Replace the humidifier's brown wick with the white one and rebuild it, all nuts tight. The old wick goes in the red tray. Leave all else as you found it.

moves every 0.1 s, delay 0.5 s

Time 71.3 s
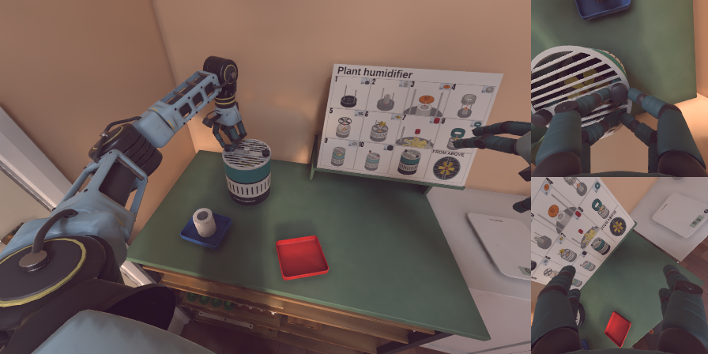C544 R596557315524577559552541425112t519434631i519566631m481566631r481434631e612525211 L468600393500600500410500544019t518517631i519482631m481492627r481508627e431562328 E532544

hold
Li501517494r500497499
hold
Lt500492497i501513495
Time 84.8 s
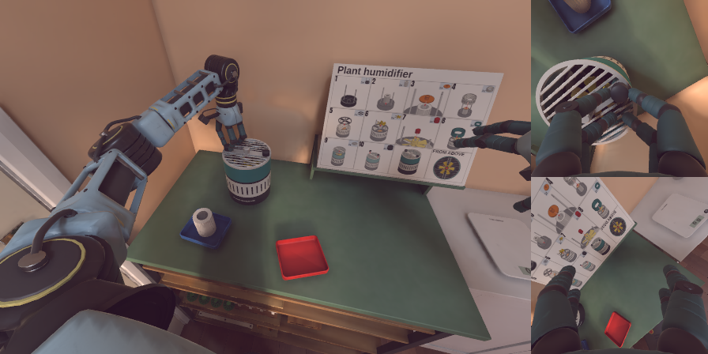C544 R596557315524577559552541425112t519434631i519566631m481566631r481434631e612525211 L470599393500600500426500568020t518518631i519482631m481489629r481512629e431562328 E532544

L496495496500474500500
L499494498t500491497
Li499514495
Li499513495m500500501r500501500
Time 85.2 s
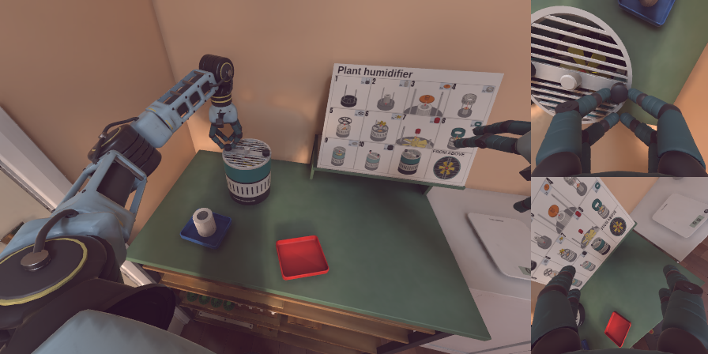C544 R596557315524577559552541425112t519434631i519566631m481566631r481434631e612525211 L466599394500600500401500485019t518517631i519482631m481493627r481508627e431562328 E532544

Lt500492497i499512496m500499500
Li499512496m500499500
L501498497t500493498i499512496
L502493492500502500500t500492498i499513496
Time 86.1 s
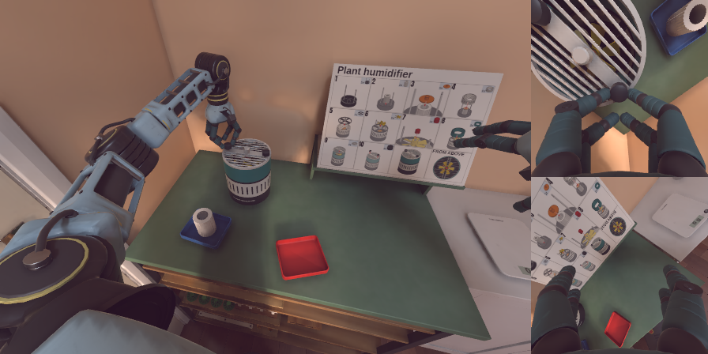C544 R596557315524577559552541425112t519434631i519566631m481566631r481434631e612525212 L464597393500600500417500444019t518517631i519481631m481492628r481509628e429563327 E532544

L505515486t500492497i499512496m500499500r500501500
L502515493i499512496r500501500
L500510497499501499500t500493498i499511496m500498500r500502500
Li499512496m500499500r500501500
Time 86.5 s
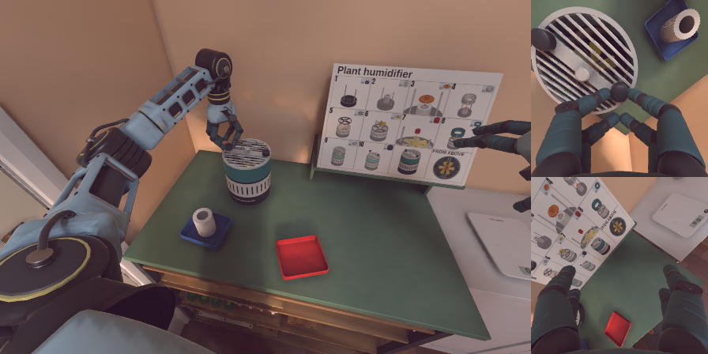C544 R596557315524577559552541425112t519434631i519566631m481566631r481434631e612525212 L467594386499600500414500449019t518517631i519482631m481493627r481508627e425563326 E532544

Lt501491497i499514495m500502499r500498499
Li498516494m500504499r500496499
Lt500490497i498517494m500504499r500496499
Lt500492498i499513496
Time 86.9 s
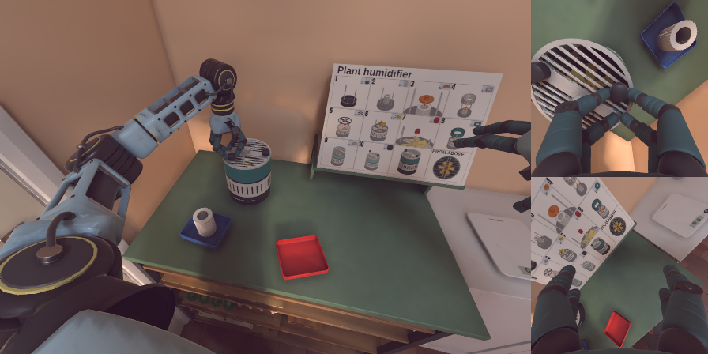C544 R596557315524577559552541425112t519434631i519566631m481566631r481434631e612525212 L469599380499600501412500453019t518517631i519481631m481492628r481509628e421565324 E532544

Lt500497499i500504499m500499500r500501500
Lt500501500i500499500m500498500r500502500
Lt500503500i500497500m500496500r500504500
Lt500505500i500495500m500494501r500506501
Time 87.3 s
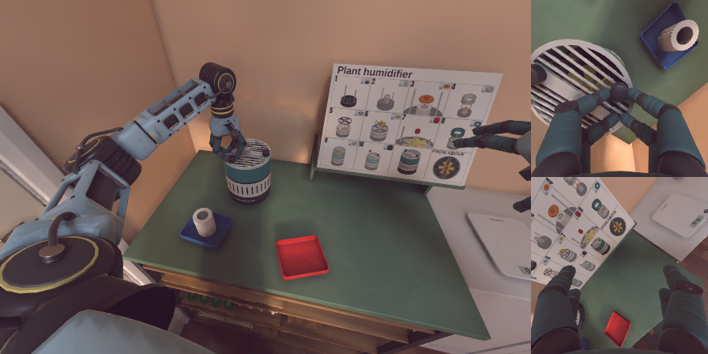C544 R596557315524577559552541425112t519434631i519566631m481566631r481434631e612525212 L469600380500600500411500454019t519517631i519481631m481493627r481508627e421566324 E532544

Lt500507499i500494499m500489502r500511502
L500499499t500505500i500497500m500488503r500511503
Lt500502500m500490503r500509503
Li500501500r500506502
Lm500496501
hold
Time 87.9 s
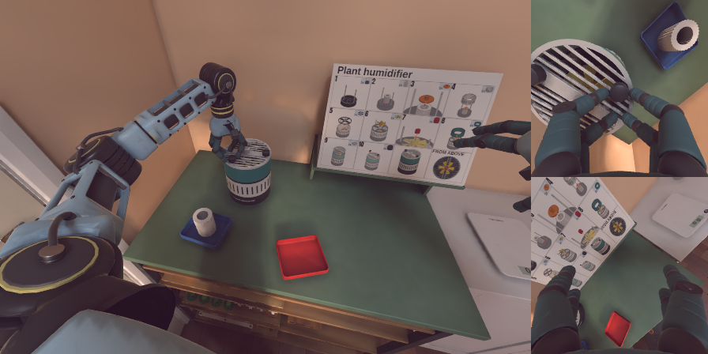C544 R596557315524577559552541425112t519434631i519566631m481566631r481434631e612525212 L469600380500600500411500454027t519521631i519477631m481489628r481512628e421566324 E532544

hold
L500488499r500501500
L501477499500503500500
L503473499500518500500
L506478499500536500500e508486506
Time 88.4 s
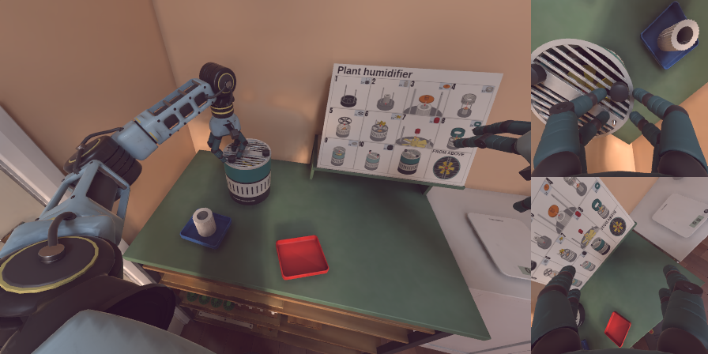C544 R596557315524577559552541425112t519434631i519566631m481566631r481434631e612525212 L469600380500600500411500454032t519524631i519476631m481477631r481523631e421566324 E532544

L508487500500552500500e506487504
L509494500500559500500
L509498500500562500500
L510499500500563500500
L510499501500563500500
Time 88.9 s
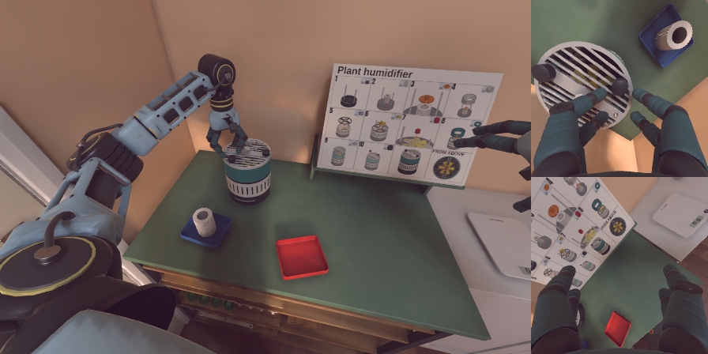C544 R596557315524577559552541425112t519434631i519566631m481566631r481434631e612525212 L469594380500600500409500459032t519524631i519476631m481476631r481524631e422564325 E532544

L509500500500563500500
L509499500501563499500
L509499500501563499500
L509499500500563500500
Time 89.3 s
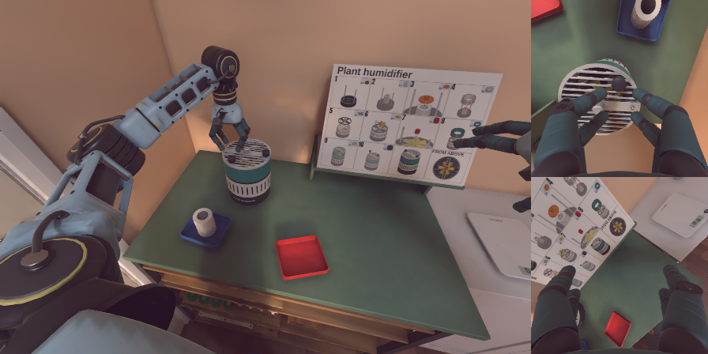C544 R596557315524577559552541425112t519434631i519566631m481566631r481434631e612525212 L472592381500600500403500523032t519524631i519476631m481476631r481524631e424561326 E532544

L510500500500563500500
L510499500500563500500
L510500501500563500500
L509499501501563499500
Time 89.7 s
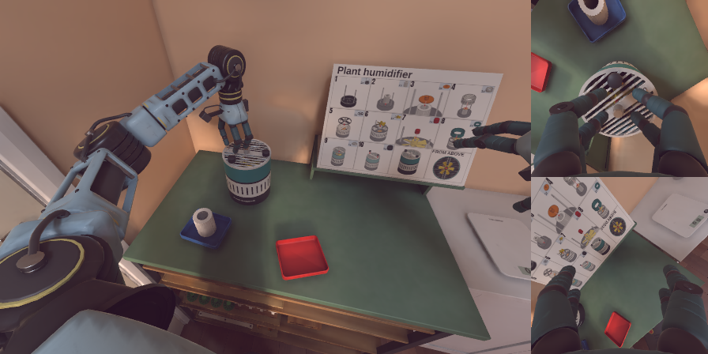C544 R596557315524577559552541425112t519434631i519566631m481566631r481434631e612525212 L476592381500600499446501584032t519524631i519476631m481476631r481524631e427560327 E532544

L510499500501563499500
L509499500501563499500
L509499500500563500500
L509499500500563500500
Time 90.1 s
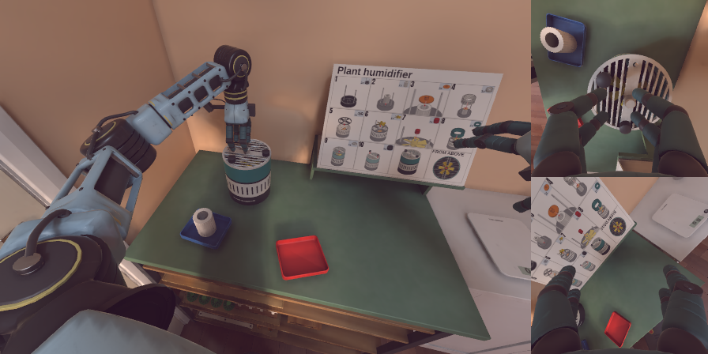C544 R596557315524577559552541425112t519434631i519566631m481566631r481434631e612525212 L479592382500600499519501598032t519524631i519476631m481476631r481524631e430559328 E532544

L510499500500563500500
L509500500501563500500
L509500500501563500500
L509500500500563500500
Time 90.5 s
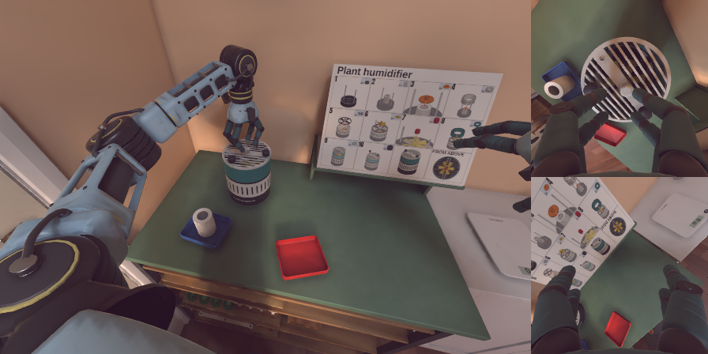C544 R596557315524577559552541425112t519434631i519566631m481566631r481434631e612525212 L482592383500600499581500558032t519524631i519476631m481476631r481524631e432558329 E532544

L509499501500563499500
L510499501500563499500
L510499501500563499500
L509499500500563500500
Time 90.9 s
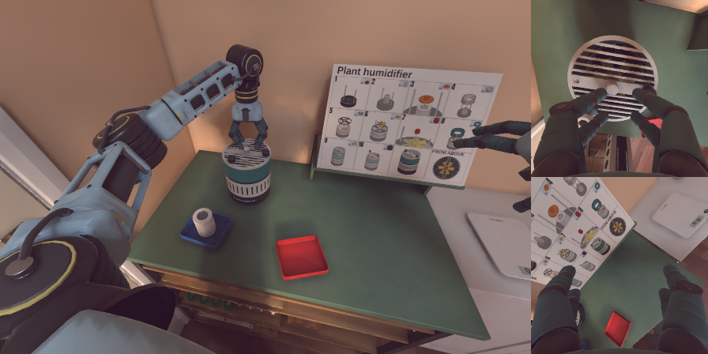C544 R596557315524577559552541425112t519434631i519566631m481566631r481434631e612525212 L485592383499600499599501486032t519524631i519476631m481476631r481524631e435557330 E532544

L509499500500563500500
L509499500501563500500
L509499500500560500500
L506500500500542500500
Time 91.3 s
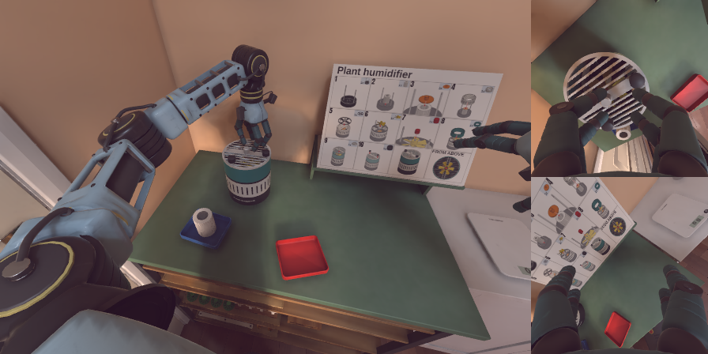C544 R596557315524577559552541425112t519434631i519566631m481566631r481434631e612525212 L489592384500600500562500422032t519524631i519476631m481476631r481524631e437556330 E532544

L503500499500522500500
hold
hold
hold
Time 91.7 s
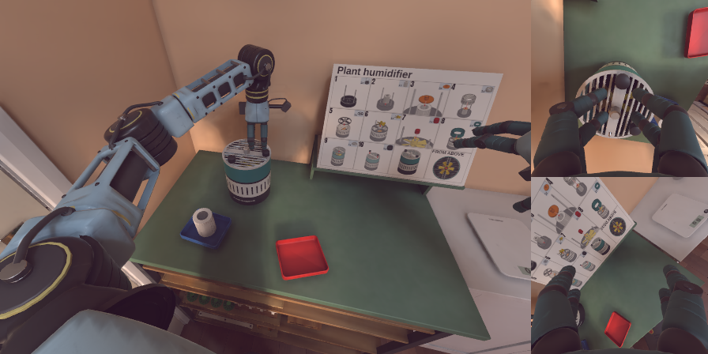C544 R596557315524577559552541425112t519434631i519566631m481566631r481434631e612525212 L492592384500600500491500400032t519524631i519476631m481476631r481524631e440555331 E532544

hold
L500499499
hold
hold
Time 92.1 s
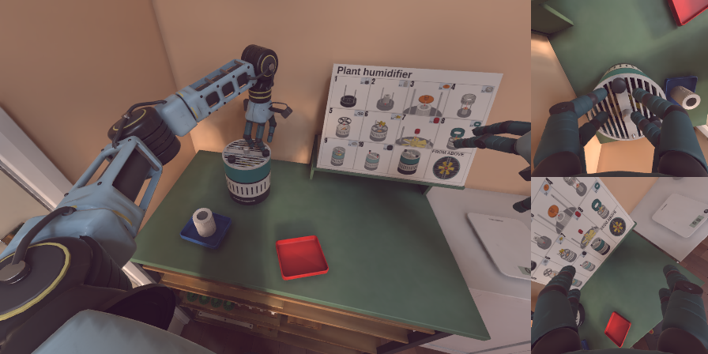C544 R596557315524577559552541425112t519434631i519566631m481566631r481434631e612525212 L494592385500600500455500411032t519524631i519476631m481476631r481524631e442555331 E532544

hold
L499509500500501500500
L498518501
L498522500500501499500
L498519499
L499511499
hold
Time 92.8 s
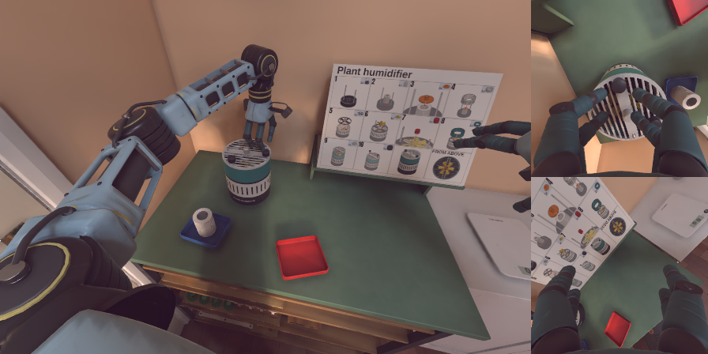C544 R596557315524577559552541425112t519434631i519566631m481566631r481434631e612525212 L494592385500600500455500411032t519524631i519476631m481476631r481524631e442555331 E532544

hold
hold
Lt500495500i500505500m500505500r500495500
hold
